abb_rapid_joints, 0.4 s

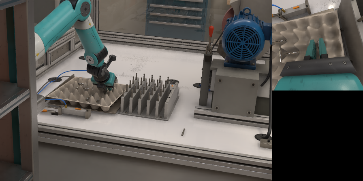R joints 20 56 102 -13 -24 164, 809 -250 53, 74 -4 -67, -6 -100 0, 12. Torso joints 744. Camera -1019 -806 756, 91 21 -35, 24 -97 5
MoveAbsJ [20.0,55.8,101.7,-13.3,-23.7,163.6], vmax, fine, tool0;
g_MoveTo 12.4;
Set_torso [744.2];

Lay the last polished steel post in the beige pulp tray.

MoveAbsJ [21.5,43.0,111.9,-14.5,-20.7,162.5], vmax, fine, tool0;
g_MoveTo 78.0;
